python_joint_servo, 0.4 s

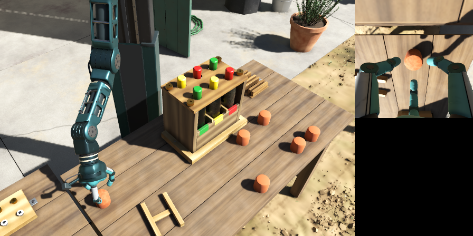R joints 5 14 60 23 -38 144, 502 -11 87, 0 1 -100, -96 -29 0, 67, tips 0 -42 152, 36 21 152, -36 21 153. Torso joints 833. Base. Camera 1038 324 1037, -69 -7 -72, -10 100 0
arm.servo_j([0.091, 0.239, 1.048, 0.407, -0.666, 2.518])
arm.gripper.move(0.067)
arm.move_thumb(0.000, -0.042, 0.152)
arm.move_index(0.036, 0.021, 0.152)
arm.move_middle(-0.036, 0.021, 0.153)
torso.move(0.833)
base.move(0.000, 0.000, 0.000)

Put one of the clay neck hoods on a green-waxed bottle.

arm.servo_j([0.088, 0.346, 0.688, 0.605, -0.441, 2.288])
arm.gripper.move(0.055)
arm.move_thumb(0.000, -0.036, 0.151)
arm.move_index(0.029, 0.017, 0.151)
arm.move_middle(-0.028, 0.016, 0.151)
